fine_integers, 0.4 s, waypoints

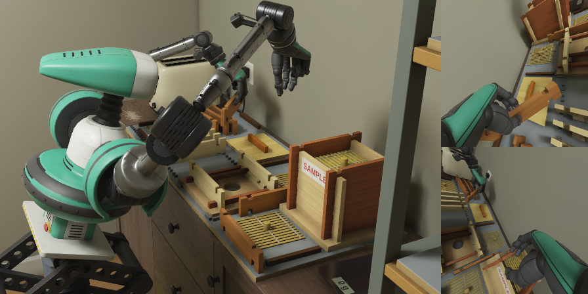R 497 -247 381, 0 0 -100, 82 57 0, 31, tips 15 24 124, 24 70 125, 6 69 125, -10 40 66, -21 39 59. L 608 244 171, 1 0 -100, -71 71 0, 8, tips 15 -35 124, 22 -58 126, 5 -58 125, -10 -40 66, -21 -39 60. Base. Camera -234 -1419 842, 39 82 -41, 90 -43 0
49691,-24743,38149,-14521,-27792,-29,3081,1498,2382,12431,2362,6999,12549,594,6927,12534,-1014,3992,6600,-2102,3899,5926,60802,24441,17144,-11974,28979,20,760,1491,-3504,12426,2243,-5773,12584,510,-5755,12495,-1000,-4010,6617,-2087,-3904,5981,0,0,0

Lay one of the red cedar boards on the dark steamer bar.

49698,-24782,37948,-14516,-27774,-17,3116,1509,2369,12432,2359,7005,12547,592,6945,12540,-1026,4006,6547,-2065,3899,5922,52240,12014,16562,-5306,30993,45,0,1691,-4651,12037,2195,-5190,12389,572,-5330,12298,-1011,-4092,6623,-2053,-3905,5986,-29,1,0
